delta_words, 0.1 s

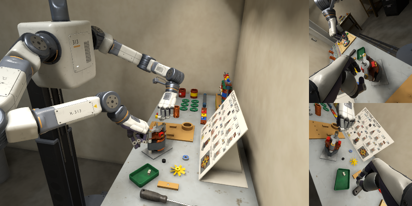R -67 463 680, -2 100 -1, 96 2 29, 0, tips 12 38 124, 18 48 125, 6 44 70, -10 40 63, -21 40 57. L 45 485 925, 4 100 -2, 46 0 89, 7, tips 18 -31 106, 18 -63 107, 6 -44 74, -10 -40 66, -21 -39 59. Base. Camera 644, 0 39 92, 100 1 0

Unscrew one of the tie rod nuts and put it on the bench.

R left 1 down 3 tipaway 0t502504499i500501500m500500500r500500500l500500499 L down 14 cw 1 open 1t500501500i500500500m500500500r501500500l501500500 B500500500
